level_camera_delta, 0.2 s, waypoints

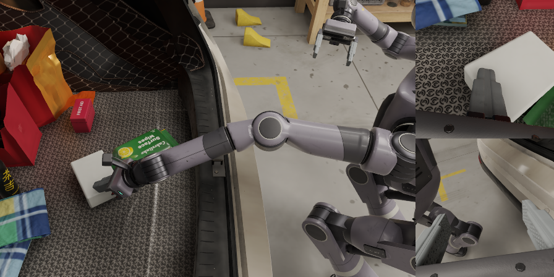R 394 656 950, -31 37 -87, -95 -6 31, 94. L -292 813 566, -80 58 14, 18 2 98, 0. Camera 886, 0 74 68, 100 0 0

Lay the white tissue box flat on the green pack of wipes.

R498500500500500500500 L507512489500500495501
